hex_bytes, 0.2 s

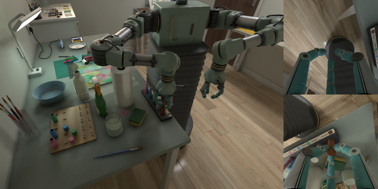R 114 553 583, 1 100 -1, -55 -1 -83, 15, tips 0 -14 145, 14 9 145, -14 9 145. L 336 511 610, 0 100 1, -91 0 -41, 28, tips 0 22 147, 19 -11 147, -19 -11 146. Base. Camera 648, 0 64 77, 100 0 0

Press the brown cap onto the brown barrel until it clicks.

7F97FC7ED800800800F5F8006BD8C29818F292967D8FE92B800800800800800800CDB800800800800800800800800800800800800
